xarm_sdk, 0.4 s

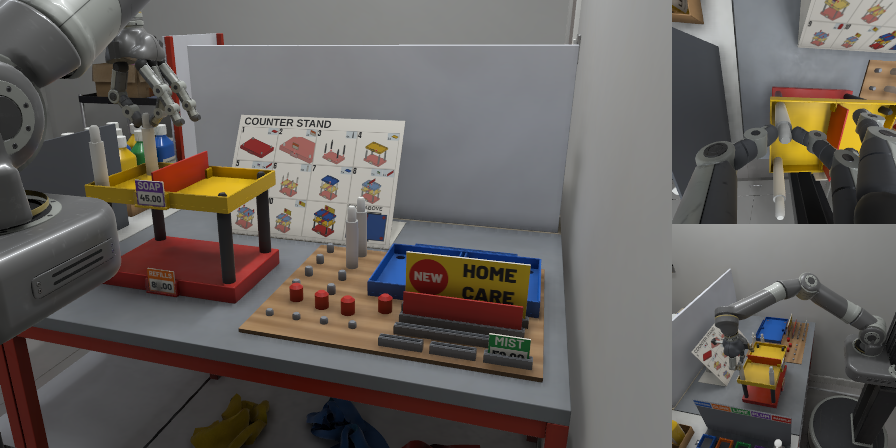R 671 238 304, 0 -8 -100, -1 -100 8, 16, tips 0 -20 174, 30 98 175, 0 20 176, -30 99 175. Base. Camera -369 -525 491, 90 30 -33, 31 -95 -1
arm.set_servo_cartesian([671.2, 237.7, 304.4, 175.4, 0.1, -0.5])
arm.set_gripper_position(92)
arm.move_thumb(0.0, -20.1, 173.7)
arm.move_index(30.3, 98.0, 175.4)
arm.move_middle(0.0, 19.6, 176.3)
arm.move_ring(-30.3, 98.6, 175.2)
base.move(0.0, 0.0, 0.0)

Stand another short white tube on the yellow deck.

arm.set_servo_cartesian([673.8, 196.0, 350.2, 175.4, 0.0, -0.5])
arm.set_gripper_position(103)
arm.move_thumb(0.0, -22.3, 174.8)
arm.move_index(30.3, 108.0, 169.4)
arm.move_middle(0.0, 20.6, 177.2)
arm.move_ring(-30.3, 108.6, 169.2)
base.move(0.2, 0.0, 0.0)
